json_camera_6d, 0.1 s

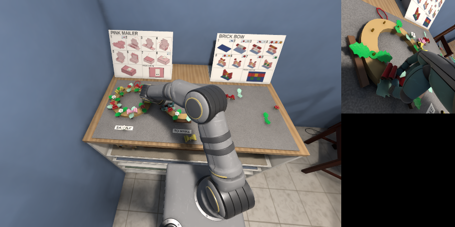R -12 -31 777, 0 58 81, 89 -37 27, 2, tips 14 28 91, 16 48 92, 6 38 53. Base. Camera 1503, 0 -58 -81
{"arm": {"position": [-0.012, -0.031, 0.777], "rotation": [-0.460, -0.722, 0.517, 0.888, -0.374, 0.269], "gripper": 0.002, "thumb": [0.014, 0.028, 0.091], "index": [0.016, 0.048, 0.092], "middle": [0.006, 0.038, 0.053]}, "base": [0.000, 0.000, 0.000]}

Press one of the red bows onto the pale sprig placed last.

{"arm": {"position": [-0.011, -0.026, 0.783], "rotation": [-0.460, -0.722, 0.517, 0.888, -0.374, 0.269], "gripper": 0.000, "thumb": [0.016, 0.046, 0.080], "index": [0.019, 0.031, 0.081], "middle": [0.006, 0.038, 0.053]}, "base": [0.000, 0.000, 0.000]}
